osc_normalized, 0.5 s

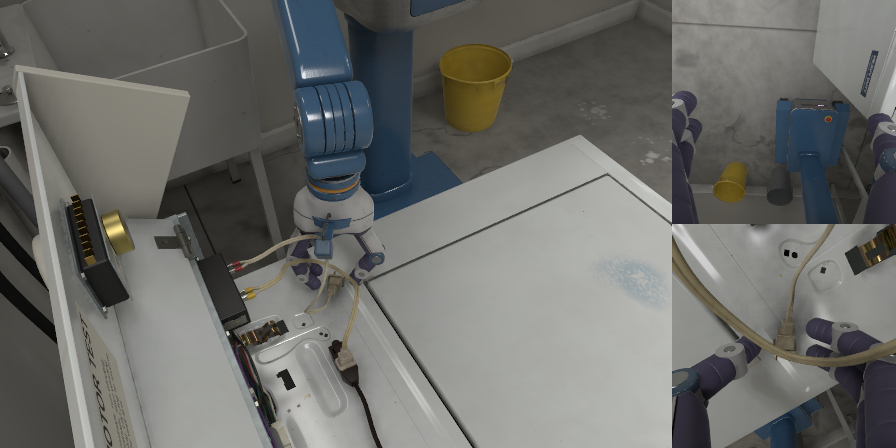R 638 -468 36, 3 -10 -99, -52 -85 7, 34, tips 0 -26 145, 12 25 147, -12 25 147. L 666 225 199, 1 0 -100, 0 -100 0, 126, tips 0 75 145, 12 -74 147, -12 -74 147. Camera 1080 -624 628, -64 24 -73, 43 90 -9

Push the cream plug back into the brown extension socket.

[0.006, -0.013, 0.000, 0.000, 0.000, 0.000, 0.45, 0.000, 0.000, 0.000, 0.000, 0.000, 0.000, 0.000, 0.000, 0.000, 0.000, 0.000, 0.000, 0.000, 0.000, 0.000, -1.00, 0.000, 0.000, 0.000, 0.000, 0.000, 0.000, 0.000, 0.000, 0.000]
